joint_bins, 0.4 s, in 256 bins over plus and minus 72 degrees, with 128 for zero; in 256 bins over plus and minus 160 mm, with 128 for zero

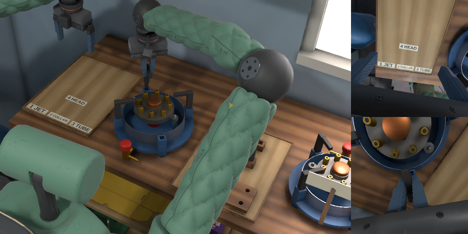R joints 142 13 -121 99 -40 73 22, 659 101 164, 0 0 -100, -67 74 0, 11. L joints 133 60 -100 112 120 -106 52, 606 329 222, 0 0 -100, -5 -100 0, 110. Torso joints 329. Camera -453 -546 1188, 65 32 -69, 47 -88 4

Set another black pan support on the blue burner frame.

128 128 128 129 128 127 128 1 128 128 128 128 128 128 128 255 128
